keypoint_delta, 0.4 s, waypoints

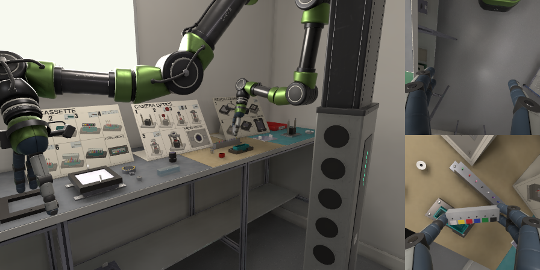R 181 265 1352, -16 95 28, 10 -27 96, 85, tips 0 -51 146, 12 51 147, -12 51 147. L -322 213 447, 0 100 0, 75 0 -66, 126, tips 0 75 145, 12 -74 147, -12 -74 147. Base. Camera 379, 0 21 98, 100 1 0

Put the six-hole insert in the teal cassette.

R509519485482489491571535431t500514500i500487500m500489500 L500500500 B500500500
